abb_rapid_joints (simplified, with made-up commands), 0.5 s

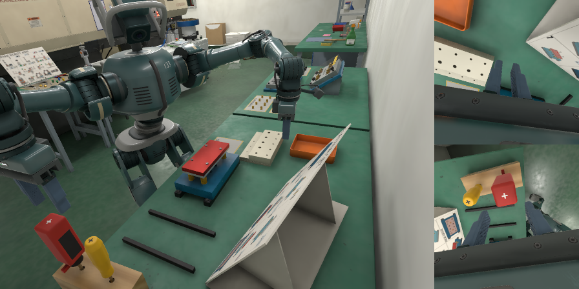R joints 122 60 -109 74 -76 104 -104, 484 -435 262, -1 3 -100, -89 -46 -1, 60. L joints 108 31 -110 73 -72 85 69, 561 201 162, 0 0 -100, 51 -86 0, 16. Torso joints 353. Base. Camera 963 -400 565, -67 53 -52, 65 75 -9
T_ROB_R: MoveAbsJ [122.4,59.9,-108.7,74.1,-75.7,103.7,-104.1], v10, fine, tool0;
T_ROB_R: g_MoveTo 59.9;
T_ROB_L: MoveAbsJ [108.5,31.0,-109.9,73.1,-72.1,85.0,69.1], v10, fine, tool0;
T_ROB_L: g_MoveTo 16.3;
Set_torso [353.0];
Set_base [0.0,0.0,0.0];

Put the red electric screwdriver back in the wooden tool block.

T_ROB_R: MoveAbsJ [125.9,62.0,-107.7,94.3,-70.9,103.1,-85.4], v200, fine, tool0;
T_ROB_L: MoveAbsJ [108.4,31.1,-109.9,73.1,-72.1,84.9,69.1], v10, fine, tool0;
Set_base [-0.3,0.1,0.0];
